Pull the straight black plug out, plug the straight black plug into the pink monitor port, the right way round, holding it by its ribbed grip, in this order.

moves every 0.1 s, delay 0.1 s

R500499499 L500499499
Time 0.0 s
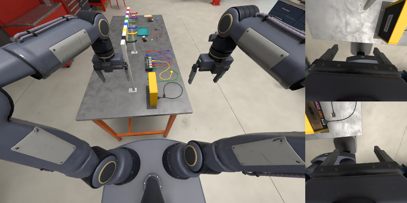C558 R555586334500600500600500507110e574530258 L452591342500600500600500507110e424530268

R497502501501498501500
R494508503502494502493
R490513506503489503500
R486517509504485504493
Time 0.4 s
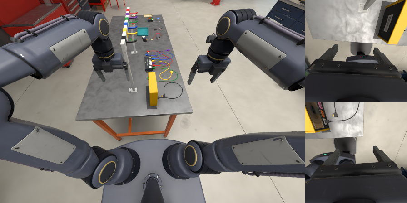C558 R553588335498600502599502513103e574530258 L452591342500600500600500507110e424530268

R484519511505483505500
R483519511505483506493
R483520510505483506500
R484520509505483505493
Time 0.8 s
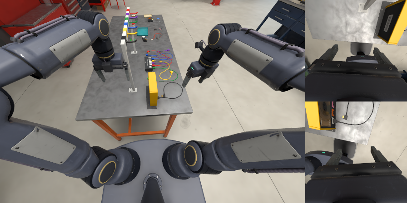C558 R546597341489599507592508538089e574531261 L452591342500600500600500507110e424530268

R484519510505483505500
R483520510505483505493
R483520509505483505500
R483520508505482506493
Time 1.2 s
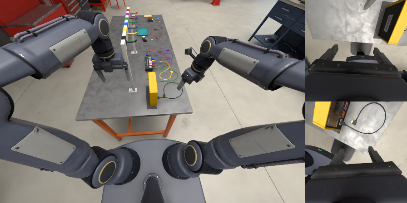C558 R539606345479597509578511561075e575531266 L452591342500600500600500507110e424530268

R484520508505483506500
R484520508505483505493
R483520508505483505500
R483519507504483505493
